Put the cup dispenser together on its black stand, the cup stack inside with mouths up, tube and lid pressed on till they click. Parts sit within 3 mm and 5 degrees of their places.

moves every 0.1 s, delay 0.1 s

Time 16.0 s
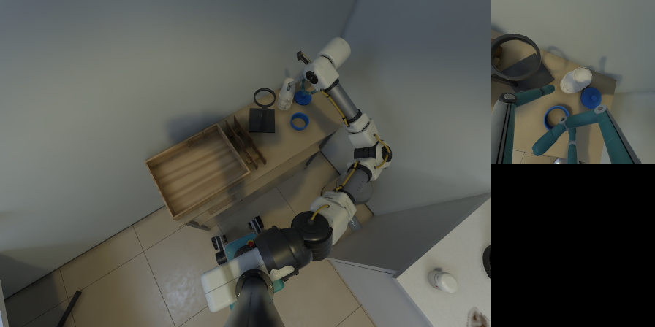C569 R556689413487590541592496538079t500454703i462478622m458522703e609671317

Rt500485500m488509500
Rt500485500m488508499
Rt500485499m487507499
Rt500485498m487507498
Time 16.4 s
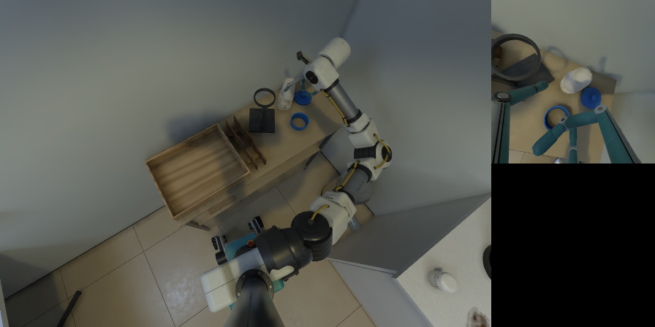C569 R556689413487590541592496538099t500439702i462478622m445532702e609671317

Rt500485498m488507498
Rt500489498m492505498
hold
hold
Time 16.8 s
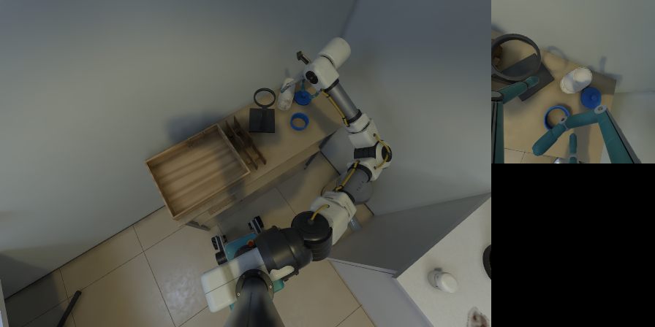C569 R556689413487590541592496538125t500418700i462478622m429541700e609671317

hold
R503511493499502498500
R507524487497503496500
R515542475496505492500
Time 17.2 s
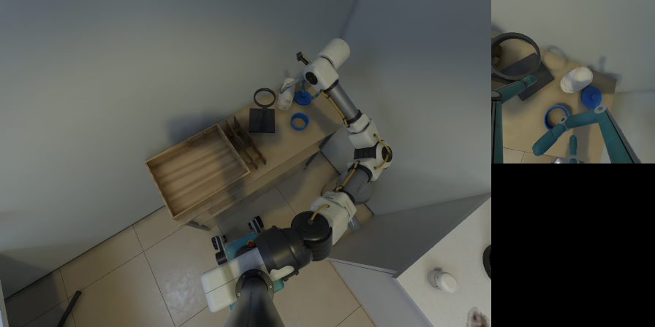C569 R558692411490591540593495536127t500417699i462478622m428541700e610671316

R521550466497505489500
R526552461499505488500
R525547464501503490500
R518540478502501493500
